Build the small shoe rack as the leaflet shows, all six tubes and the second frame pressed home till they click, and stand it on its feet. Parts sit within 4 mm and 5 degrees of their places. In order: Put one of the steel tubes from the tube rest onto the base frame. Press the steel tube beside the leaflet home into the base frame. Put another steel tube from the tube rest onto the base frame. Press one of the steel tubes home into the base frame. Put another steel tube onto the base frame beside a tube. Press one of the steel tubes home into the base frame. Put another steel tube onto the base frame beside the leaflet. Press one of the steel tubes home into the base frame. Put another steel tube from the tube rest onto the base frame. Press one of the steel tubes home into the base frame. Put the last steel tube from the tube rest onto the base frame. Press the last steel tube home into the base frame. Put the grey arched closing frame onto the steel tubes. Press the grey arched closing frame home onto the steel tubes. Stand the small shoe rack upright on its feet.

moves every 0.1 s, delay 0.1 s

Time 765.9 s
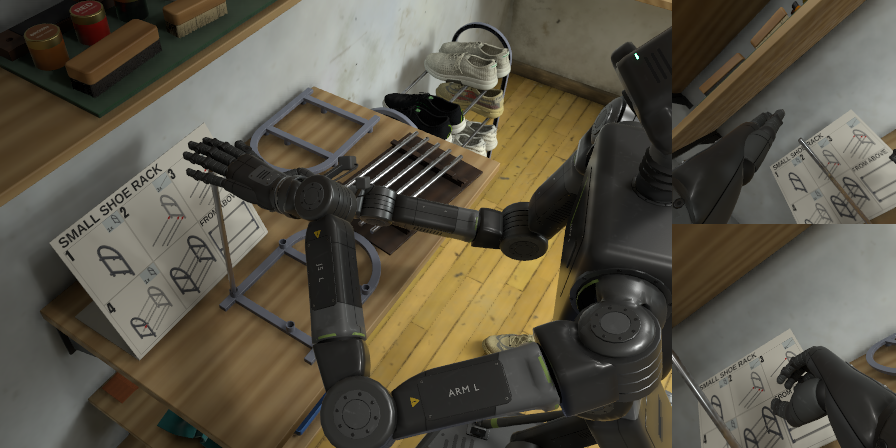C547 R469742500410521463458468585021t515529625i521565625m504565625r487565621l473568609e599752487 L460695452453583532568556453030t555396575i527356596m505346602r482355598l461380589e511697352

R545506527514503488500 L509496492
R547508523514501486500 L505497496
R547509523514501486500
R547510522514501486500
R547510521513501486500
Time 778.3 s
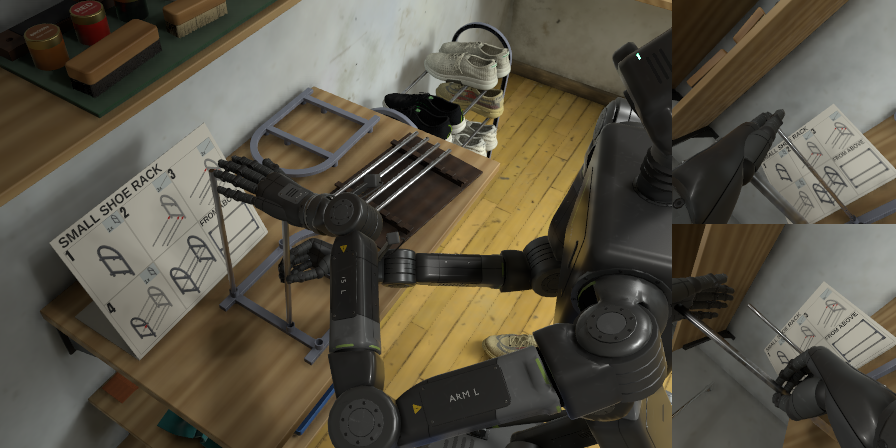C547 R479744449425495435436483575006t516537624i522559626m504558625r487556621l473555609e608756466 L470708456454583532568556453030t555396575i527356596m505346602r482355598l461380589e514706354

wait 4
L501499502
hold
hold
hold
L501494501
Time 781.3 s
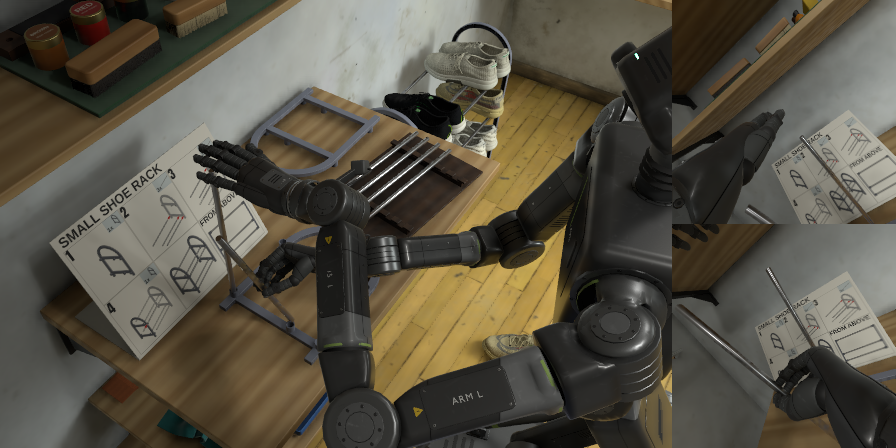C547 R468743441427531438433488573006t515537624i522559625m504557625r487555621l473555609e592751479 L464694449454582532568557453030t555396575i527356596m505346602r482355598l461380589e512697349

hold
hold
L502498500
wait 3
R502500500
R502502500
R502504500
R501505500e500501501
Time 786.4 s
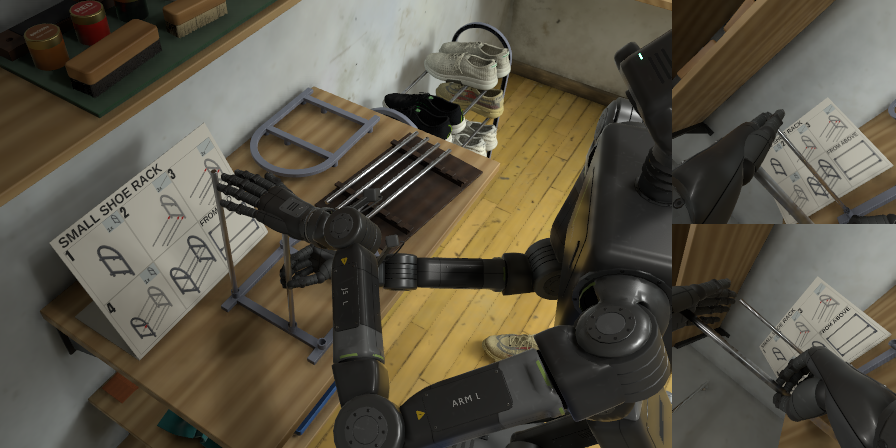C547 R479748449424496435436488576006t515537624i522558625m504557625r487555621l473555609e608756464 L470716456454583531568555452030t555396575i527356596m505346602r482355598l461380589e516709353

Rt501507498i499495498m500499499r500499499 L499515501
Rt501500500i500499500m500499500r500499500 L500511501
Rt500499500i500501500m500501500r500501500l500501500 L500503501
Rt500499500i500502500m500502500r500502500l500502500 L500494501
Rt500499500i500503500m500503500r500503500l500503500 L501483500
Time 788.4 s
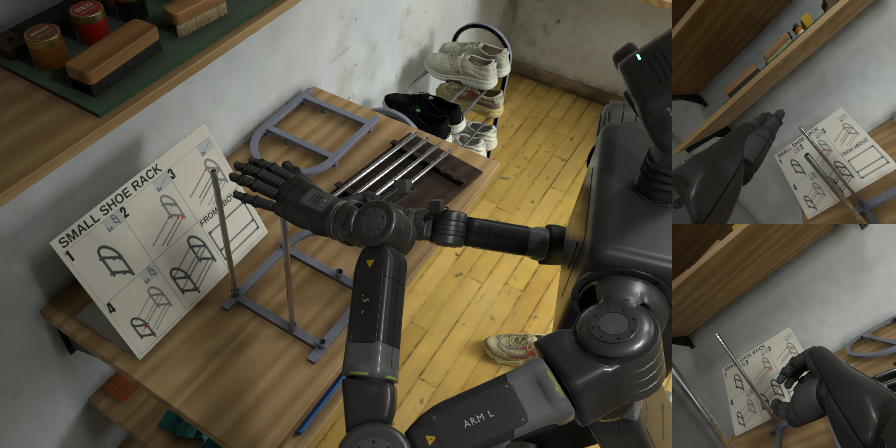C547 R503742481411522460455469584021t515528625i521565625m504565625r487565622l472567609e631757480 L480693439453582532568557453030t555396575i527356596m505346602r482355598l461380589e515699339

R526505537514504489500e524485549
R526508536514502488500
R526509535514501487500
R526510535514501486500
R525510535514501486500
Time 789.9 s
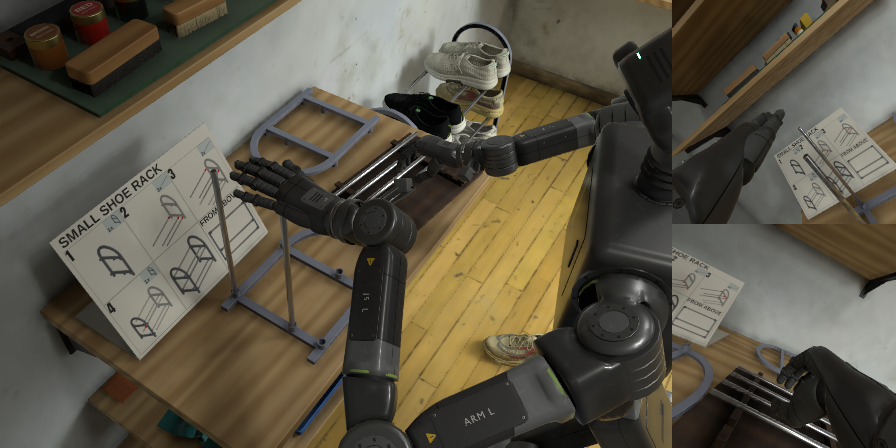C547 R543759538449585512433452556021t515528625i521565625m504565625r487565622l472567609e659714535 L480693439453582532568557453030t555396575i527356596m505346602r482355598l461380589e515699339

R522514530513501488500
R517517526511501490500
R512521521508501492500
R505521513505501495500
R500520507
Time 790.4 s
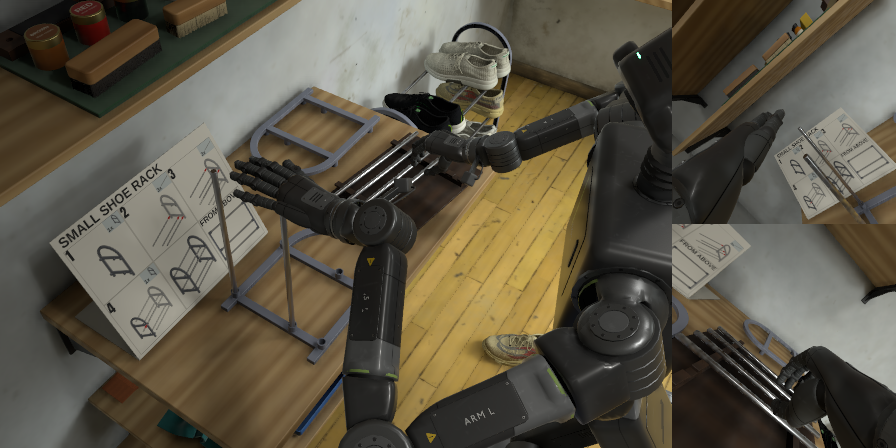C547 R552768553465589530425455548021t515528625i521565625m504565625r487565622l472567609e660706538 L480693439453582532568557453030t555396575i527356596m505346602r482355598l461380589e515699339

R498516503501500499500
R498511501
R499505499
hold
hold
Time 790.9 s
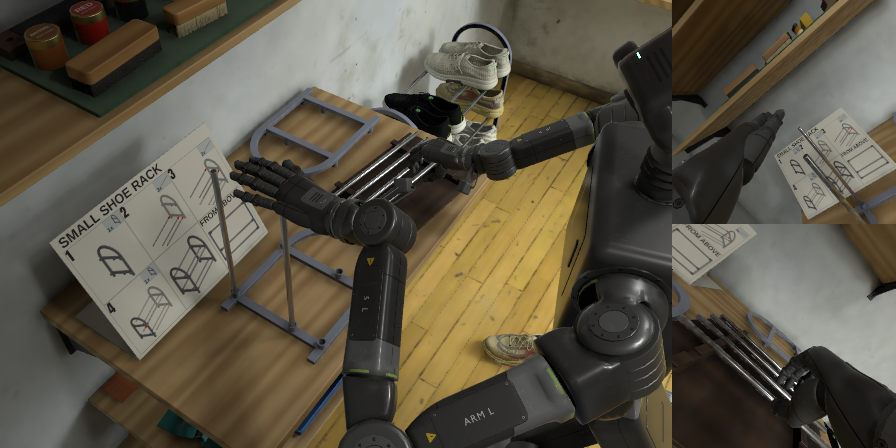C547 R552775555467589531424455548021t515528625i521565625m504565625r487565622l472567609e659712536 L480693439453582532568557453030t555396575i527356596m505346602r482355598l461380589e515699339

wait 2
L499500498
R499499499 L499500497
hold
L499499498
hold
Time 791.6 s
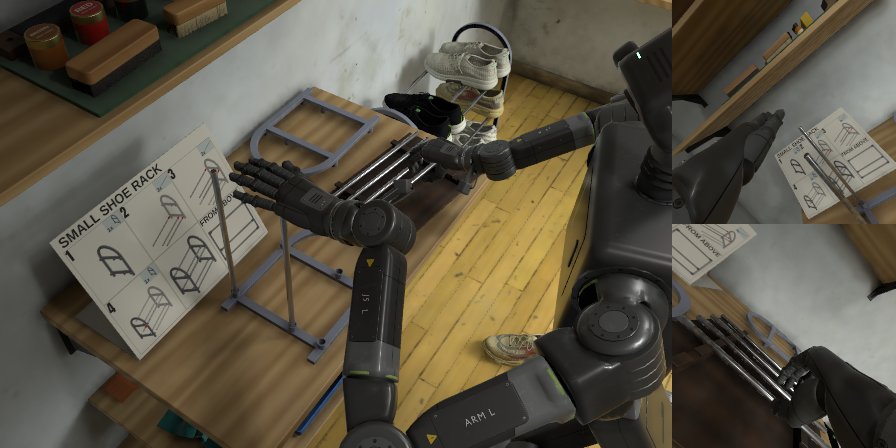C547 R551775555467589531424455548021t515528625i521565625m504565625r487565622l472567609e659713536 L480694439453582532568557453030t555396575i527356596m505346602r482355598l461380589e516699338

hold
R498503500
R495507501
R493512502
R492515503t500504500i500497500m500498500r501497500l500497500e492514496
R493515503t500506500i500495500m500496500r501494500l500495500
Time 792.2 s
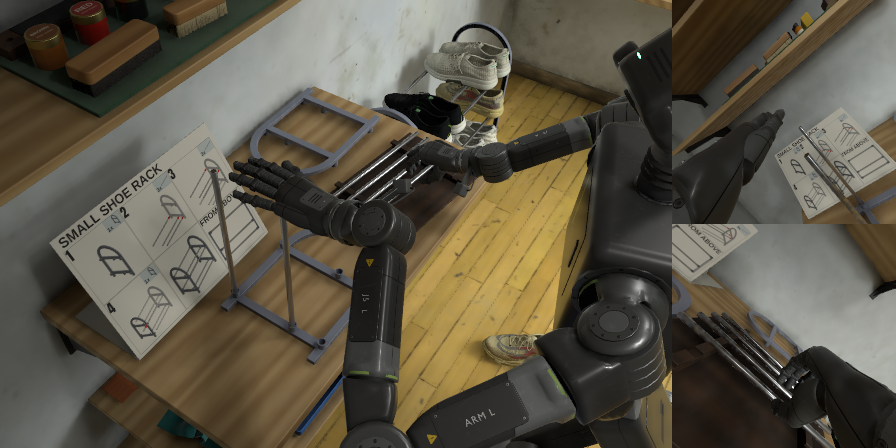C547 R550778555467589531424455548021t515528625i521565625m504565625r487565622l472567609e657716535 L480693439453582532568557453030t555396575i527356596m505346602r482355598l461380589e516699338

R494512503t500506500l500495500
R497507502t500505500i500495500m500496500r500494500l500495500
R499503501t500505500i500495500m500496500r500495500l500495500
Rt500500499i499500500m500496501r500495500l500495500
Rm500496500r500494500l500495500
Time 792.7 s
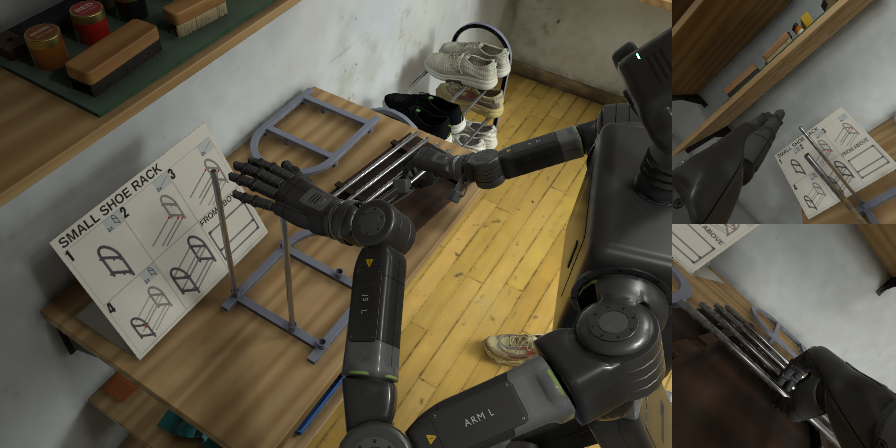C547 R547784557467589531424455548010t515535625i522560626m504560625r488557622l472560609e655721533 L480693439453582532568557453030t555396575i527356596m505346602r482355598l461380589e516699338

Rt500502499i500498499m499500500r500499499
Rt501509498i500493498m500500499r500498499
R500499499499500500500t501515496i500491497m500499498r500498499
R500499499t502518494i499490497m500496498r500498499
Ri499490497r500497499
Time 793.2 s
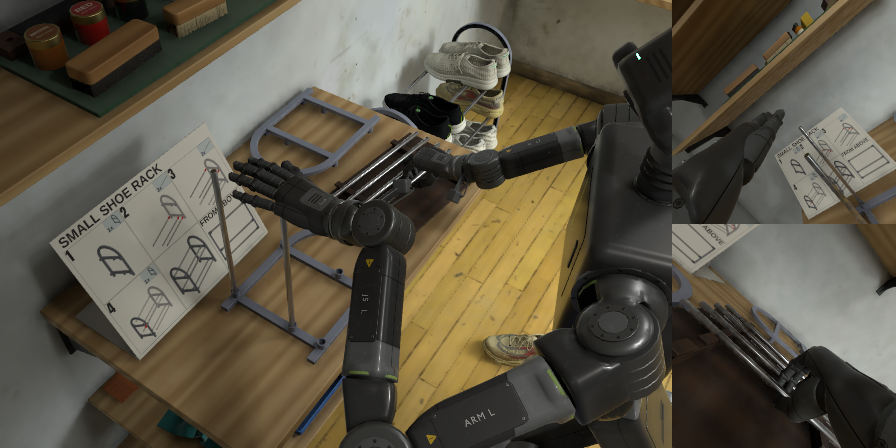C547 R547784557467589530424455548007t515536624i521559626m504558625r487555622l472555609e655721533 L480694439453582532568557453030t555396575i527356596m505346602r482355598l461380589e516699338

Rt501516495
Ri500489497
hold
hold
R500495499
R500491499
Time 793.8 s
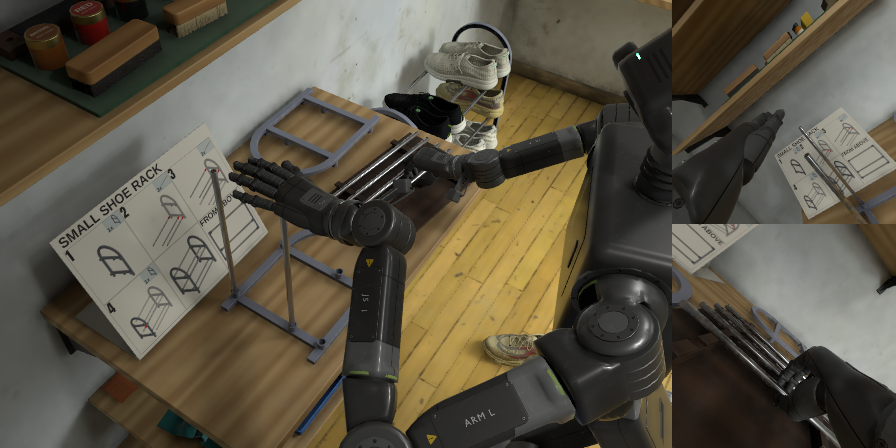C547 R547784557467589530424456548006t515537624i522559626m504557625r487555622l472555609e655720533 L480694439453582532568557453030t555396575i527356596m505346602r482355598l461380589e516699338

R499484499
R499478497500500501500
R497473491498499501500
R494472484496499502500e499480512
R490473475494498503500
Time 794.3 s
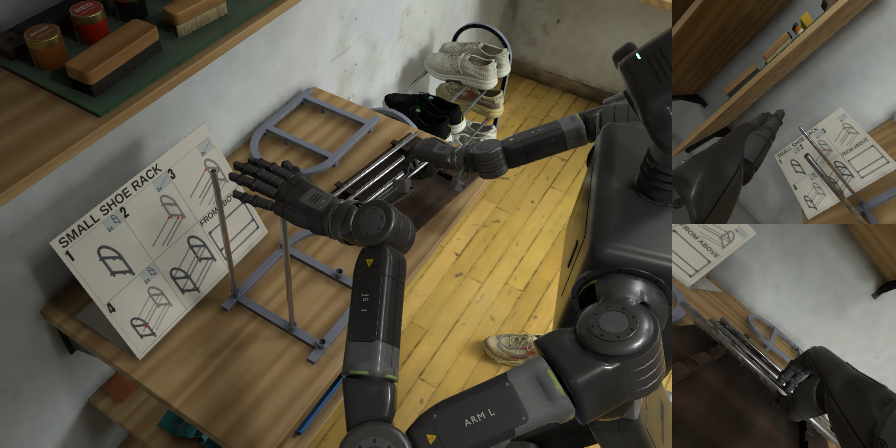C547 R546774555465589528425456548006t515536624i522559626m504557625r487555622l472555609e655715536 L480694439453582532568557453030t555396575i527356596m505346602r482355598l461380589e516699338

R486476466491498504500
R483478459489497505500
R482479455488497506500
R481480452487497506500i499489496m501498499r501496498e490514496
R480481452487497506500e487517495
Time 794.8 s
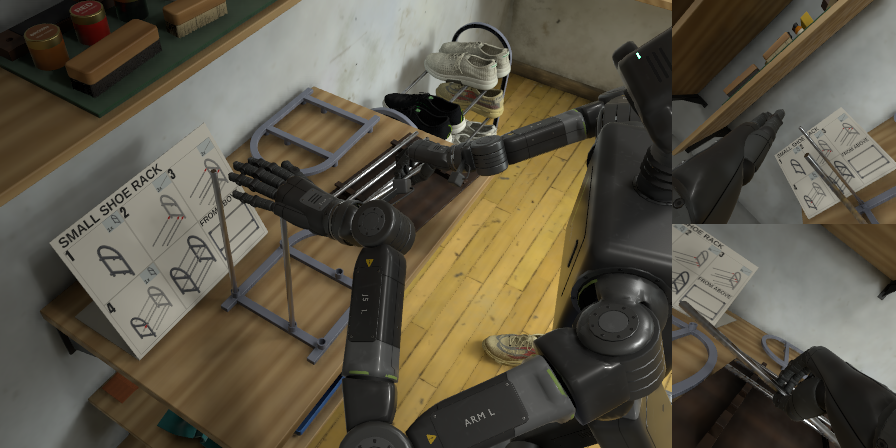C547 R539763535457590511426458553006t515537624i522559626m504557625r487555622l472555609e653713538 L480694439453582532568557453030t555396575i527356596m505346602r482355598l461380589e516699338

R480481453488497506500e485520493
R481481453488497506500
R481481454487497506500r500498499
R481481453487497506500
R481482453487497506500
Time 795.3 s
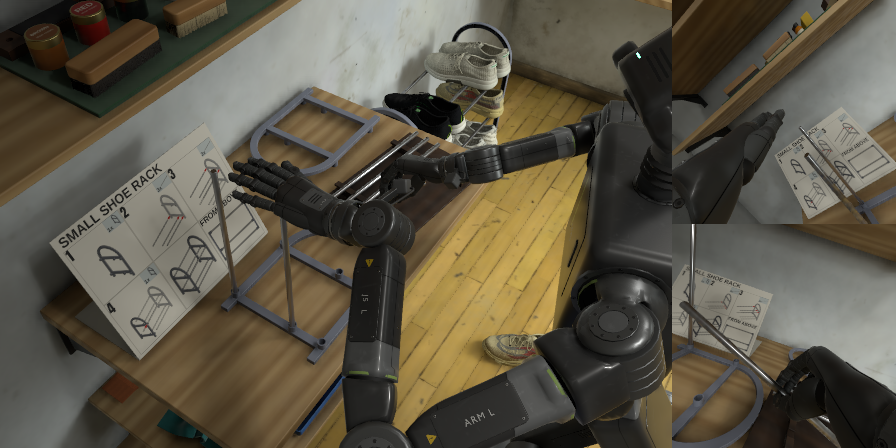C547 R528754510448585488427464558006t515536625i522558626m505557625r487555622l472555609e645725533 L480694439453582532568557453030t555396575i527356596m505346602r482355598l461380589e516699338

R481481453487497506500e476526483
R481482454488497506500e474524482
R481481453488496506500
R481482453487497506500
R481482454487497506500
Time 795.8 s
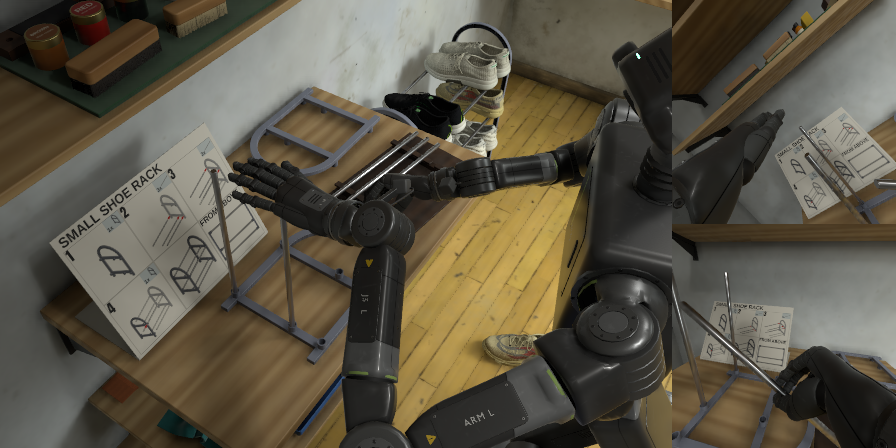C547 R518744485441574467427470561006t515536625i522558626m505557625r487555622l472555609e633738523 L480694439453582532568557453030t555396575i527356596m505346602r482355598l461380589e516699338

R480484454487497506500
R479485454487497506500e472519468
R478488454487497506500e474517466
R476492455487497507500e476515464
R474497455487496507500
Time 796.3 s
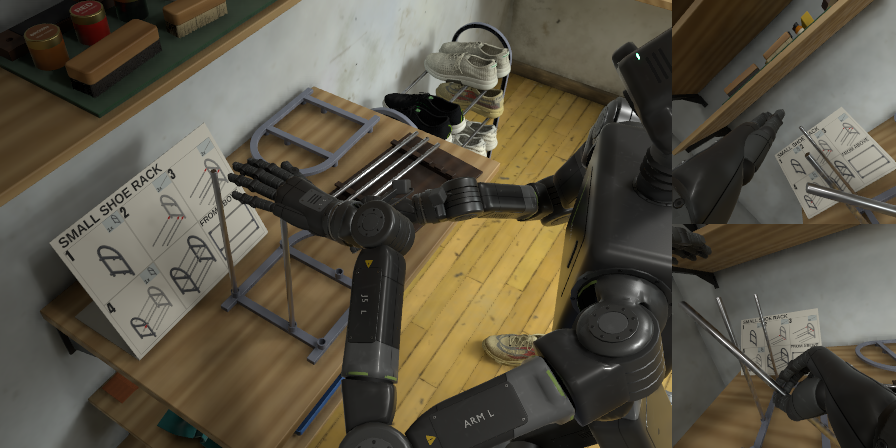C547 R507736461437558449427477564006t515536625i522558626m505557625r487555622l472555609e619750506 L480694438453582532568557453030t555396575i527356596m505346602r482355598l461380589e516699338

R473501456486496506500
R472503458487497506500e480506467 L501499500
R473505461488498506500e480503474
R477508466491498505500e484502475
R481511472493499503500i499488495r501497499e489503474
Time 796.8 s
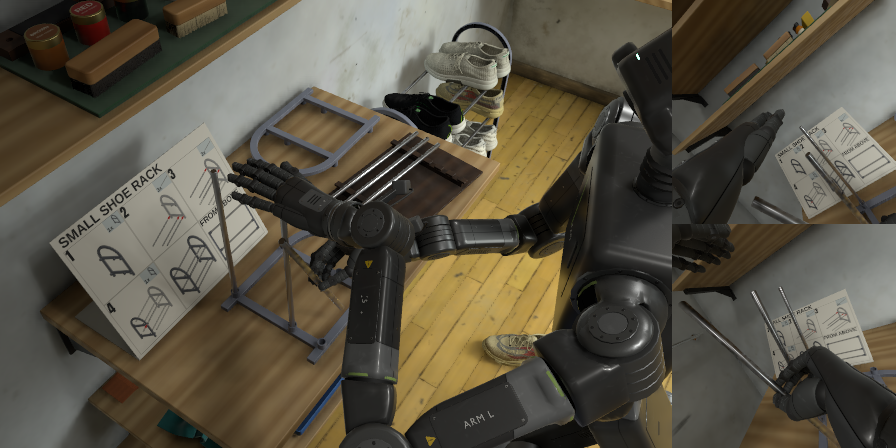C547 R493737438435538434425483564006t515536625i522558626m505557625r487555622l472555609e608754489 L480694438453582532568557453030t555396575i527356596m505346602r482355598l461380589e516699338

R487511479496499502500e493502477
R491511485e496501483
R495508492
R497505496
R499502499
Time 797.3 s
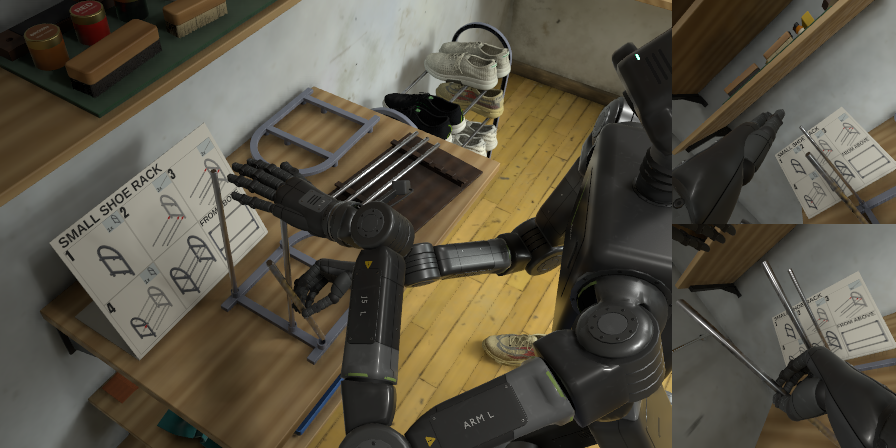C547 R487742429435533432425485564006t515536625i521558626m505557625r488555622l472555609e604755478 L480694438453582532568557453030t555396575i527356596m505346602r482355598l461380589e516699338

hold
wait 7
R502499501
R503499502
hold
R501499501
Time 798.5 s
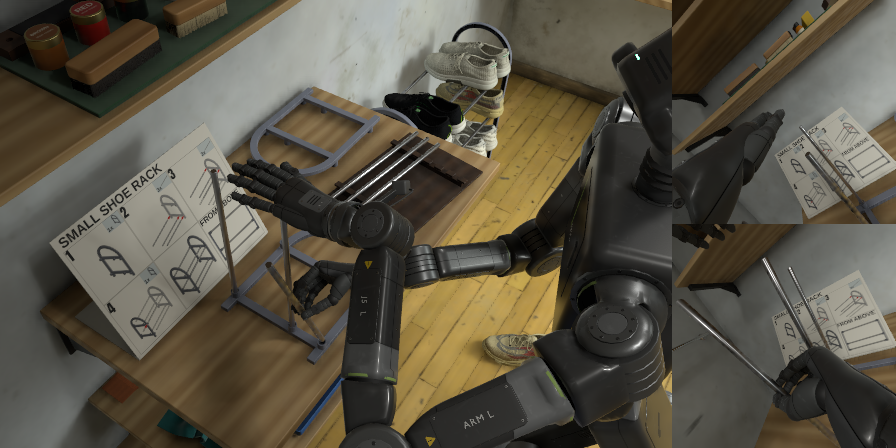C547 R487743429435533432425485564006t515536625i521558626m505557625r488555622l472555609e604755478 L480694438453582532568557453030t555396575i527356596m505346602r482355598l461380589e516699338

hold
hold
R501500502500501499500
R500501503499501498500
R499503503499501498500
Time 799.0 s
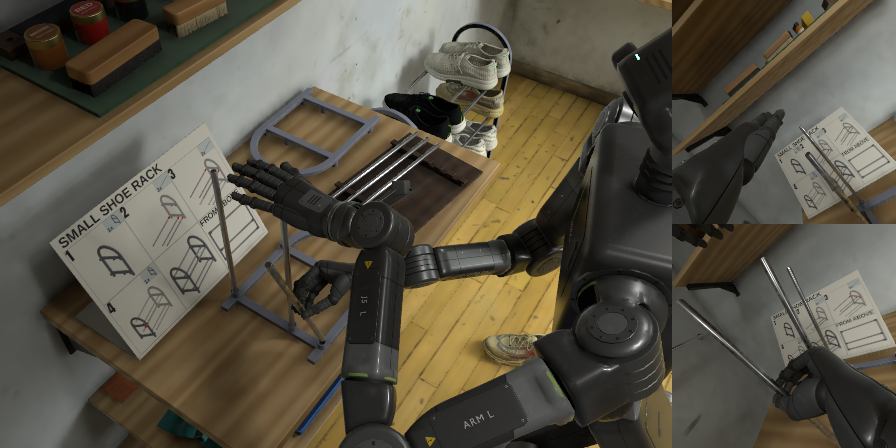C547 R487743429435534432425486565006t515536625i521558626m505557625r488555622l472555609e604755478 L480694438453582532568557453030t555396575i527356596m505346602r482355598l461380589e516699338

R498505503500501498500
R498505501
R498504499
R500502498499500501500 L502499501
R501500500498500502500 L503500502
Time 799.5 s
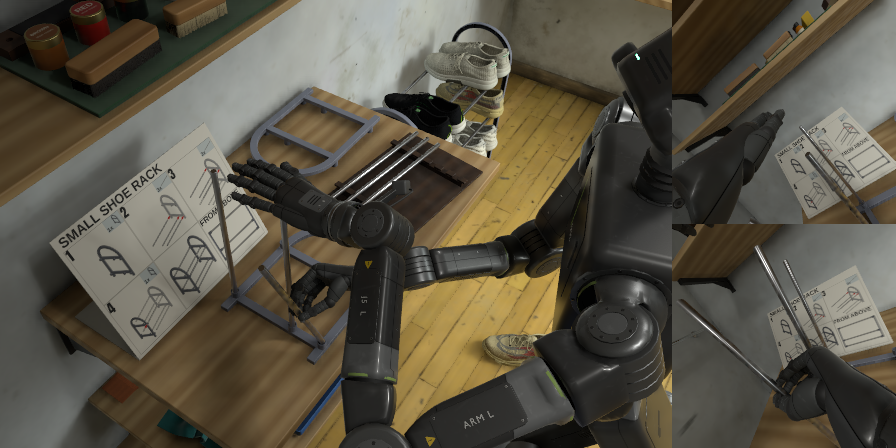C547 R485746429435535433426488566006t515536625i521558626m505557625r488555622l472555609e604755477 L480694438453582532568557453030t555396575i527356596m505346602r482355598l461380589e516699338

R504499503496500503500 L506504506
R507499506496500504500 L509508510e499504507
R509499507495500505500 L512512513e499506511
R508498508495500505500 L513513514e499507513
R508498508495501504500 L513514514500499500500
